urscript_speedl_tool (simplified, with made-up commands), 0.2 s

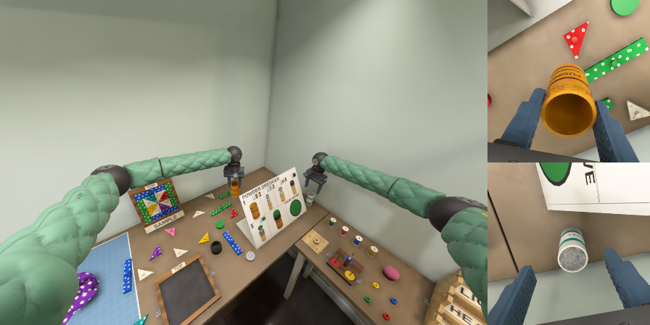R 420 690 747, 0 100 0, -60 0 80, 69. L -54 635 719, 0 100 1, -100 0 10, 47. Base. Camera 1644, 0 55 83, 100 0 0

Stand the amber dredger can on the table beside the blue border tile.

right: speedl(in_tool([0.002, 0.001, -0.001, 0.00, 0.00, 0.00]), a=5)
right: rq_move(94)
left: speedl(in_tool([0.228, 0.073, 0.004, 0.00, 0.00, 0.00]), a=5)
left: rq_move(159)
set_base([0.000, 0.000, 0.00])
